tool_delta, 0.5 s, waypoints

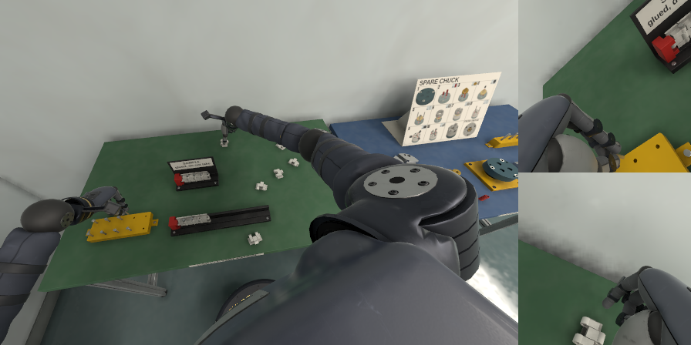R -160 608 653, -26 97 -3, -11 0 99, 33, tips 15 14 124, 15 80 125, 7 43 74, -10 40 66, -22 39 60. L -438 559 265, -5 100 1, 16 2 -99, 0, tips 16 -38 125, 24 -50 126, 7 -53 126, -10 -41 59, -21 -41 53. Base. Head -39 54. Camera 650, 0 81 59, 100 0 0

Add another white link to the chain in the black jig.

R499498514500500500492t500506500i500495500m499500500r500500499l500500500 L500500500t500493498i499503499m500505498r500500500l500500500 B500500500 E501500
